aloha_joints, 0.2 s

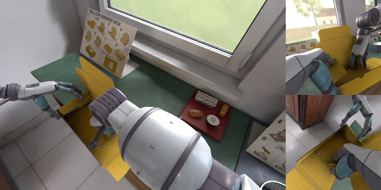R joints 112 4 -93 77 76 -64 -11, 736 243 802, 13 -31 -94, 14 95 -29, 17, tips 26 54 150, 32 74 152, 4 109 152. L joints 45 54 1 90 99 -59 -27, 740 461 856, 17 -50 -85, -86 35 -38, 102, tips 20 5 153, 30 -118 155, 5 -118 154. Torso joints 370. Base. Camera 551 49 1347, 61 23 -76, 42 -91 6
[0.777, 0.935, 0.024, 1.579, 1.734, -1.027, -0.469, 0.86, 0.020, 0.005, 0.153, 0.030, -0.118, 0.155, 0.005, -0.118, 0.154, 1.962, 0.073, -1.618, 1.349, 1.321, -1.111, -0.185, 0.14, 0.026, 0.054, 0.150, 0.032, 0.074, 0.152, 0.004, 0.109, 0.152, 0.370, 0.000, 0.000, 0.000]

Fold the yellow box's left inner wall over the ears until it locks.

[0.828, 0.999, -0.099, 1.655, 1.550, -1.009, -0.261, 0.70, 0.022, -0.004, 0.154, 0.030, -0.117, 0.155, 0.006, -0.116, 0.155, 1.955, 0.051, -1.627, 1.306, 1.349, -1.135, -0.221, 0.01, 0.029, 0.081, 0.137, 0.030, 0.056, 0.144, 0.006, 0.121, 0.154, 0.370, 0.000, 0.000, 0.000]
